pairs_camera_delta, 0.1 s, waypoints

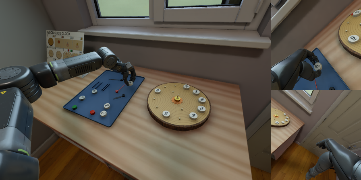R 440 105 -26, 10 75 65, 47 -61 64, 96, tips 15 -12 123, 21 106 124, 4 106 125, -13 107 122, -28 104 102. L -32 -47 701, 10 75 65, -57 58 -58, 23, tips 16 -27 124, 24 -66 125, 6 -65 125, -9 -39 59, -21 -39 53. Base. Head 29 30. Camera 466, -10 -76 -65

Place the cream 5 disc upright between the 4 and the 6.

R: position x=+0 y=+0 z=+0 rotation rx=-0.4 ry=-0.1 rz=+0.0 | L: position x=+27 y=+1 z=-46 rotation rx=+0.7 ry=+6.4 rz=+5.5 grip=-14 thumb thumb_x=+1 thumb_y=-13 thumb_z=-4 index index_x=-1 index_y=+6 index_z=-2 middle middle_x=+0 middle_y=+6 middle_z=-2 ring ring_x=+0 ring_y=-1 ring_z=-1 little little_x=+0 little_y=-1 little_z=-2 | base forward=+0 left=+0 turn_left=+0.0 | head pan=-0.1 tilt=+0.0
